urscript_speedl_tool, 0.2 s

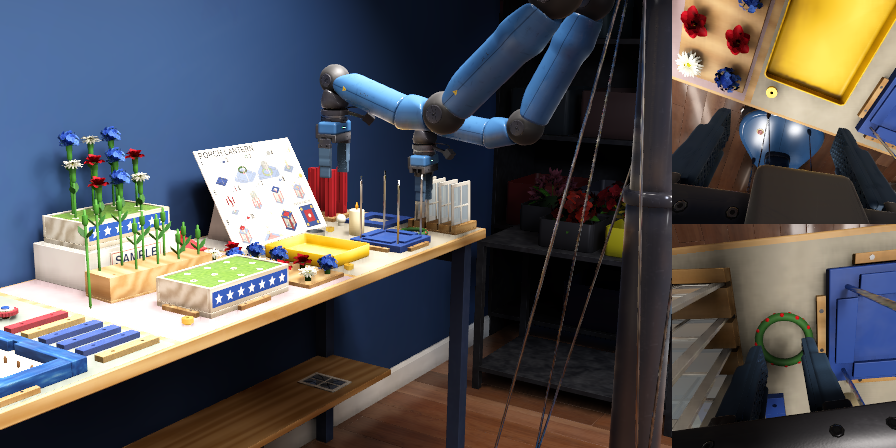R 256 466 2607, 0 100 0, -50 0 -86, 33. L -2 337 2253, 0 100 0, 41 0 91, 94. Base. Camera 1425, 0 21 98, 100 0 0

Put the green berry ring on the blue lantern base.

speedl(in_tool([-0.090, -0.017, 0.213, -0.03, 0.01, 0.27]), a=5) # right
rq_move(176) # right
speedl(in_tool([0.000, 0.000, 0.000, 0.00, 0.00, 0.00]), a=5) # left
rq_move(0) # left
set_base([0.000, 0.000, 0.00])
